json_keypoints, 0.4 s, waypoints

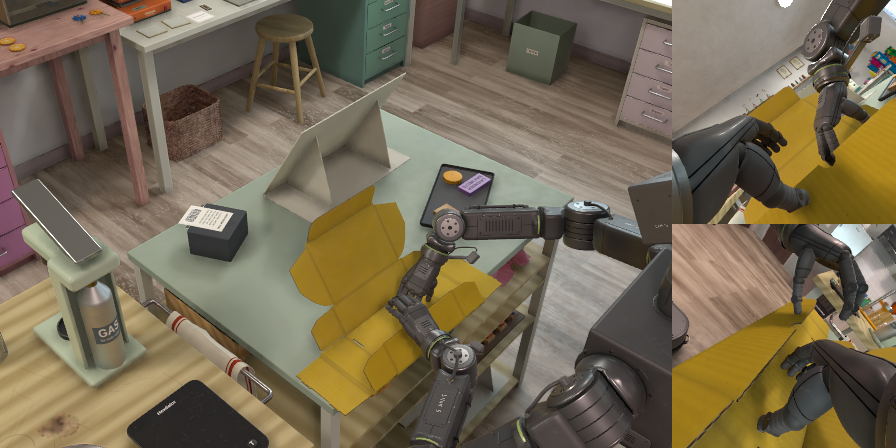R 560 -67 816, 6 -2 -100, -7 100 -2, 60, tips 13 3 105, 19 77 105, 4 75 105, -10 76 102, -23 78 91. L 525 34 880, 70 -24 -67, -65 18 -74, 58, tips 13 -5 104, 18 -76 105, 3 -76 105, -10 -76 102, -23 -76 91. Base. Camera -111 968 2027, 52 -58 -62, -74 -68 1
{"right": {"points": [552.6, -64.5, 935.4, 562.4, -106.5, 816.5, 556.6, -26.6, 814.8], "thumb": [13.2, 3.4, 104.9], "index": [18.6, 76.9, 105.3], "middle": [3.6, 75.3, 105.3], "ring": [-10.4, 76.0, 102.2], "little": [-23.5, 77.9, 90.6]}, "left": {"points": [440.9, 63.2, 960.4, 499.6, 41.5, 850.9, 550.1, 27.1, 908.6], "thumb": [12.8, -5.3, 104.4], "index": [17.6, -75.9, 105.3], "middle": [3.4, -76.0, 105.2], "ring": [-10.2, -76.4, 101.9], "little": [-22.8, -76.3, 91.2]}, "base": [0.0, 0.0, 0.000]}

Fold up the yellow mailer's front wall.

{"right": {"points": [552.1, -62.1, 927.3, 561.7, -106.9, 809.6, 555.5, -28.5, 805.6], "thumb": [13.5, 3.3, 104.8], "index": [19.6, 72.7, 105.4], "middle": [3.3, 75.2, 105.3], "ring": [-10.5, 75.9, 102.2], "little": [-23.2, 78.1, 90.2]}, "left": {"points": [411.1, 79.5, 991.2, 452.6, 58.6, 873.1, 513.5, 42.0, 926.4], "thumb": [10.8, -0.3, 104.4], "index": [17.6, -75.5, 105.3], "middle": [3.2, -75.6, 105.1], "ring": [-10.1, -77.0, 102.0], "little": [-23.0, -76.9, 91.1]}, "base": [0.1, -0.3, 0.000]}
